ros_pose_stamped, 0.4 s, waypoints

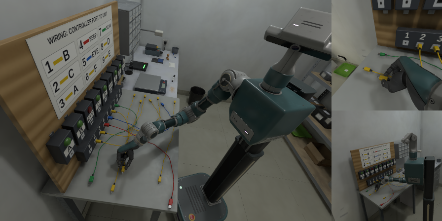R 584 -81 818, 21 57 -80, 94 -35 0, 2, tips 15 33 124, 16 56 125, 6 44 67, -10 40 60, -21 40 54. Base. Camera 611 337 1562, -32 -69 -65, -94 30 15
pose: {position: {x: 0.5839, y: -0.0807, z: 0.8182}, orientation: {x: -0.778, y: -0.541, z: -0.261, w: 0.184}}
gripper: {position: 0.0024}
thumb: {thumb_x: 0.0149, thumb_y: 0.0327, thumb_z: 0.1239}
index: {index_x: 0.0159, index_y: 0.0563, index_z: 0.1253}
middle: {middle_x: 0.0065, middle_y: 0.0439, middle_z: 0.0668}
ring: {ring_x: -0.0098, ring_y: 0.0400, ring_z: 0.0596}
little: {little_x: -0.0213, little_y: 0.0396, little_z: 0.0535}
base: {forward: 0.0000, left: 0.0000, turn_left: 0.000}

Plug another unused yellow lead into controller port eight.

pose: {position: {x: 0.5714, y: -0.1408, z: 0.8656}, orientation: {x: -0.839, y: -0.447, z: -0.264, w: 0.162}}
gripper: {position: 0.0000}
thumb: {thumb_x: 0.0165, thumb_y: 0.0474, thumb_z: 0.1196}
index: {index_x: 0.0180, index_y: 0.0415, index_z: 0.1197}
middle: {middle_x: 0.0065, middle_y: 0.0439, middle_z: 0.0634}
ring: {ring_x: -0.0098, ring_y: 0.0415, ring_z: 0.0566}
little: {little_x: -0.0214, little_y: 0.0408, little_z: 0.0512}
